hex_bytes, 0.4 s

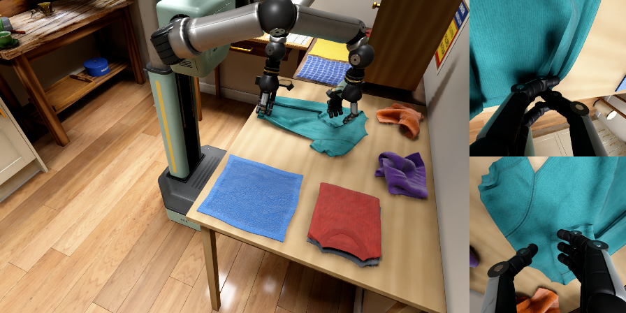R 401 638 872, -1 100 0, -45 -1 89, 32, tips 0 -26 145, 23 24 147, 0 24 147, -23 24 146. L 120 677 956, -14 94 -32, -29 -34 -89, 0, tips 0 -4 140, 23 9 141, 0 -13 150, -23 8 141. Base. Camera 1508, 0 70 72, 100 -1 0

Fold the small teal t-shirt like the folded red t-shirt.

8EA7407CA7FE802444BEC800800800800800800800800800800800800800800800800800800FF5800800800800800800800800800800800800800800800
